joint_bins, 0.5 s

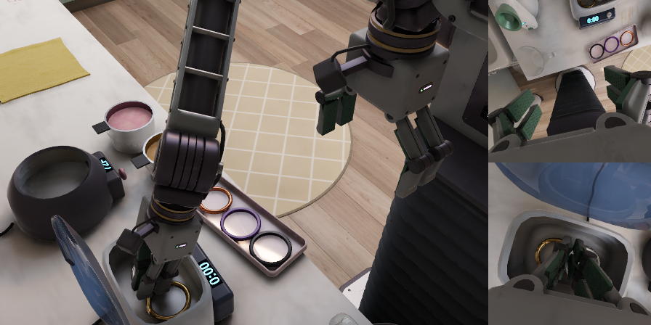R joints -57 146 41 98 -84 49 -120, 663 -210 90, 34 -2 -94, -6 -100 0, 7. L joints 124 19 -92 98 123 -95 80, 428 -44 359, 0 0 -100, 0 -100 0, 112. Torso joints 337. Camera 792 208 755, -42 -58 -70, -81 58 0

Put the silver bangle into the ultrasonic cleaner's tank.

131 127 129 129 131 131 126 60 128 128 128 128 128 128 128 255 128
